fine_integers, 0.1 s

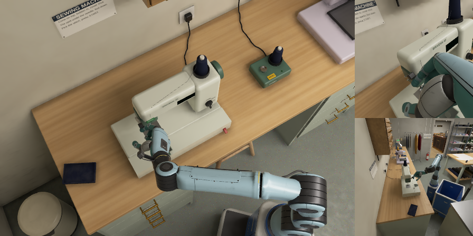R 343 688 1155, 13 74 -66, 98 -18 0, 23, tips 18 27 148, 18 85 149, 7 52 88, -12 48 79, -25 46 71. Camera -78 388 2432, 38 13 -92, 26 -97 -3
34275,68789,115520,-18839,-15797,-8598,2335,1788,2711,14761,1790,8487,14922,746,5165,8824,-1173,4766,7871,-2499,4608,7102

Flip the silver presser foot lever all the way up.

34782,69360,116757,-18820,-15793,-8634,2314,1771,2709,14760,1825,8449,14944,735,5167,8905,-1180,4775,7908,-2467,4608,7110
